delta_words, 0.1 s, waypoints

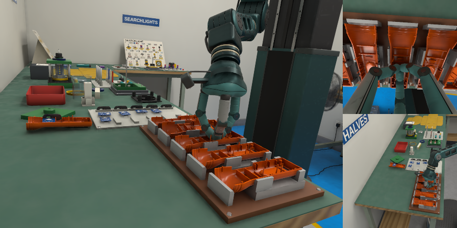R 115 181 509, 0 100 0, 3 0 100, 0, tips 0 -7 151, 7 4 151, -8 4 150. Base. Camera 225, 2 27 96, 100 -8 0

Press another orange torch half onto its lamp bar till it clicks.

R down 17t500505498i495497498m504498498 B501500500
